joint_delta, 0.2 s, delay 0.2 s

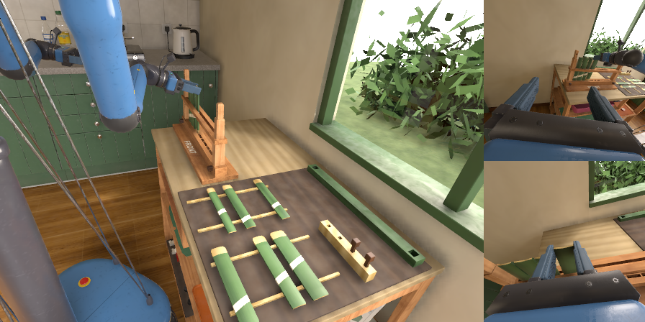R joints -36 10 93 -67 -80 -105, 583 -100 253, 74 -59 -34, -64 -77 -5, 36. L joints 50 25 71 83 -107 94, 527 418 294, 54 -83 -14, -84 -55 0, 94. Torso joints 779. Base. Camera -319 -737 589, 78 35 -52, 45 -89 7

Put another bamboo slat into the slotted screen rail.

R499499475496508523491 B500500500
